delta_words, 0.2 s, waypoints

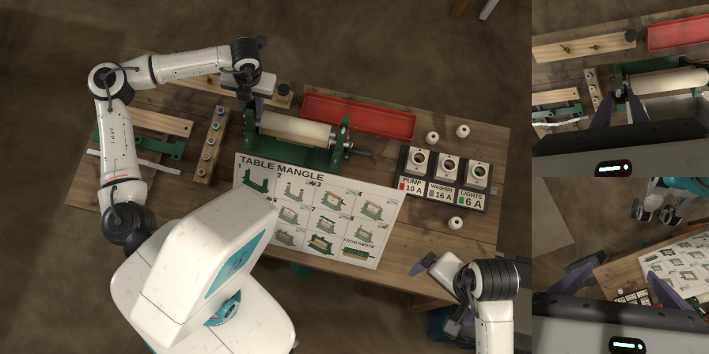R 326 1064 99, 0 100 0, -71 0 70, 128. L -72 1238 605, 0 100 -1, 97 0 -25, 32. Base. Camera 2214, -3 95 31, 100 3 0

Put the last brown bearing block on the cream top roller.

R right 0 L left 1 down 17 away 1 tipaway 0 close 32 B500500500
